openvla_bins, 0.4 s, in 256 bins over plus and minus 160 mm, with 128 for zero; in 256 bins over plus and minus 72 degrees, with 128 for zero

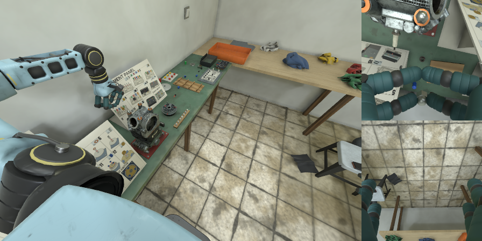R 482 172 284, 18 40 90, -85 -39 34, 112, tips 19 -66 131, 19 66 131, -19 66 131, -19 -66 131. L -304 -66 609, 1 67 74, -33 70 -63, 0, tips 19 7 108, 19 -7 108, -19 -12 109, -19 13 109. Base. Head 31 49. Camera 1465, 0 -66 -75

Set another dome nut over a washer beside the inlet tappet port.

128 128 128 128 128 128 255 128 128 128 128 128 128 128 128 128 128 128 128 163 119 123 128 94 90 0 128 128 128 128 128 128 128 128 128 128 128 128 128 128 128 128 128
